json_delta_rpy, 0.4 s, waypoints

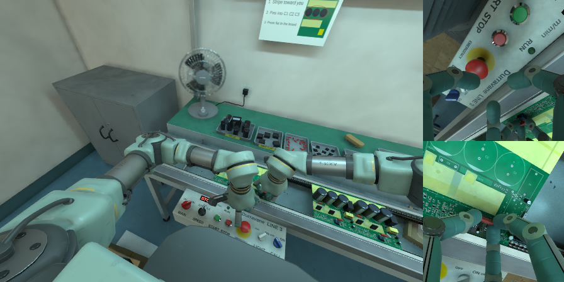R 504 -27 86, 17 -4 -99, -7 -100 2, 11, tips 0 -25 146, 8 4 147, -6 3 146. L 369 58 119, -2 -15 -99, 38 92 -15, 36, tips 0 26 133, 22 -13 133, -23 -13 133. Base. Head 22 42. Camera 104 75 680, 68 26 -68, 38 -93 3

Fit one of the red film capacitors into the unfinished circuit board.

{"right": {"position": {"x": 0.0, "y": -0.1, "z": 0.0}, "grip": 0.12, "thumb": {"thumb_x": 0.0, "thumb_y": -3.7, "thumb_z": 0.2}, "index": {"index_x": 3.6, "index_y": 1.6, "index_z": 0.2}, "middle": {"middle_x": -3.5, "middle_y": 1.7, "middle_z": 0.1}}, "left": {"position": {"x": -0.2, "y": -0.1, "z": 0.0}, "thumb": {"thumb_x": 0.0, "thumb_y": -0.1, "thumb_z": 0.4}, "index": {"index_x": 0.1, "index_y": -0.4, "index_z": -0.7}, "middle": {"middle_x": 0.3, "middle_y": 0.1, "middle_z": -0.6}}, "base": {"forward": -0.2, "left": 0.1, "turn_left": 0.0}, "head": {"pan": -0.1, "tilt": 0.0}}
